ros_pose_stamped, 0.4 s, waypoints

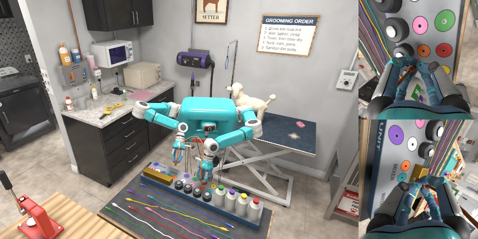R 449 -191 1053, 69 -10 -72, 51 -64 58, 2, tips 0 0 121, 13 0 122, 0 15 123, -6 0 125. L 555 -25 1018, 30 -18 -94, -94 -23 -26, 4, tips 0 2 122, 12 0 121, 0 -16 122, -6 0 122. Base. Camera 1474 -57 1923, -87 -10 -48, -11 99 -1
right_pose: {position: {x: 0.4486, y: -0.1914, z: 1.0527}, orientation: {x: 0.847, y: 0.375, z: 0.321, w: 0.199}}
right_gripper: {position: 0.0017}
right_thumb: {thumb_x: 0.0000, thumb_y: 0.0002, thumb_z: 0.1210}
right_index: {index_x: 0.0132, index_y: 0.0000, index_z: 0.1225}
right_middle: {middle_x: 0.0000, middle_y: 0.0152, middle_z: 0.1228}
right_ring: {ring_x: -0.0063, ring_y: 0.0000, ring_z: 0.1249}
left_pose: {position: {x: 0.5547, y: -0.0252, z: 1.0177}, orientation: {x: -0.763, y: 0.621, z: -0.177, w: 0.025}}
left_gripper: {position: 0.0043}
left_thumb: {thumb_x: 0.0000, thumb_y: 0.0016, thumb_z: 0.1218}
left_index: {index_x: 0.0122, index_y: 0.0000, index_z: 0.1210}
left_middle: {middle_x: 0.0000, middle_y: -0.0161, middle_z: 0.1219}
left_ring: {ring_x: -0.0059, ring_y: 0.0000, ring_z: 0.1223}
base: {forward: 0.0000, left: 0.0000, turn_left: 0.000}

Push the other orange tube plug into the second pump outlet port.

right_pose: {position: {x: 0.4714, y: -0.1976, z: 1.0146}, orientation: {x: 0.860, y: 0.337, z: 0.349, w: 0.156}}
right_gripper: {position: 0.0000}
right_thumb: {thumb_x: 0.0000, thumb_y: 0.0219, thumb_z: 0.1032}
right_index: {index_x: -0.0195, index_y: 0.0000, index_z: 0.0955}
right_middle: {middle_x: -0.0030, middle_y: -0.0192, middle_z: 0.0955}
right_ring: {ring_x: 0.0316, ring_y: 0.0000, ring_z: 0.0891}
left_pose: {position: {x: 0.5562, y: -0.0267, z: 1.0164}, orientation: {x: -0.763, y: 0.621, z: -0.178, w: 0.025}}
left_gripper: {position: 0.0000}
left_thumb: {thumb_x: 0.0000, thumb_y: -0.0284, thumb_z: 0.0925}
left_index: {index_x: -0.0193, index_y: -0.0080, index_z: 0.0960}
left_middle: {middle_x: -0.0050, middle_y: 0.0258, middle_z: 0.0760}
left_ring: {ring_x: 0.0331, ring_y: 0.0000, ring_z: 0.0759}
base: {forward: 0.0002, left: 0.0000, turn_left: 0.000}
